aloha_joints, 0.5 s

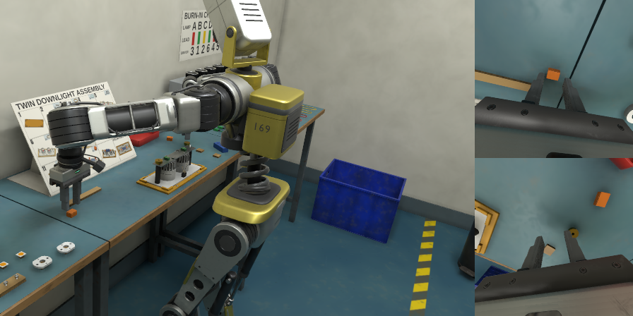R joints 64 71 -81 99 -101 76 -17, 409 -379 65, 0 0 -100, 72 -69 0, 37. L joints 84 59 -111 106 -101 66 -128, 401 279 43, 0 0 -100, -3 100 0, 34. Torso joints 440. Base. Camera -421 1150 713, 33 -86 -38, -90 -41 13
[1.473, 1.030, -1.934, 1.858, -1.762, 1.157, -2.229, 0.31, 1.122, 1.239, -1.414, 1.730, -1.754, 1.328, -0.305, 0.34, 0.440, 0.000, 0.000, 0.000]

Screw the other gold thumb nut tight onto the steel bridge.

[1.473, 1.030, -1.934, 1.858, -1.762, 1.157, -2.228, 0.31, 1.082, 1.221, -1.425, 1.548, -1.735, 1.253, -0.722, 0.34, 0.440, 0.000, 0.000, 0.000]
